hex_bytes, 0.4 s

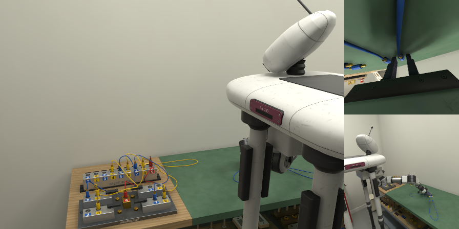R 474 757 1576, 44 64 63, -82 0 57, 26. Base. Camera 774, -1 29 96, 100 2 0

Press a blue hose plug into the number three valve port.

8027FA806800800800FFF800800800
